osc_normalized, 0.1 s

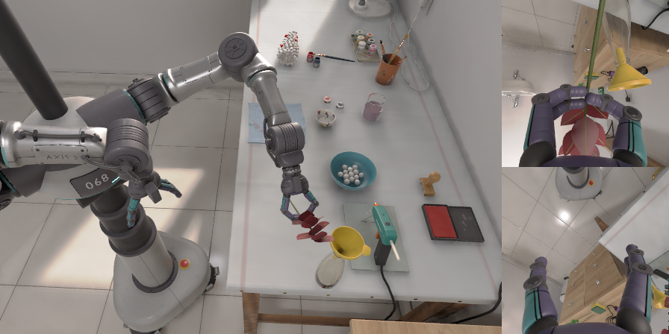R 273 38 323, 0 0 -100, 0 100 0, 83, tips 0 -50 96, 8 49 97, -8 49 97. L 455 258 244, 66 -32 -68, 51 86 9, 0, tips 0 6 84, 8 -4 85, -8 -4 85. Camera 629 -45 869, -44 41 -80, 67 74 0

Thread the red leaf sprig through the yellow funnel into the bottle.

[0.000, 0.000, 0.000, 0.000, 0.000, 0.000, -1.00, 0.000, 0.000, 0.000, 0.000, 0.000, 0.000, 0.000, 0.000, 0.000, 0.039, 0.022, 0.107, -0.068, -0.092, 0.036, 1.00, 0.000, 0.000, 0.000, 0.000, 0.000, 0.000, 0.000, 0.000, 0.000]
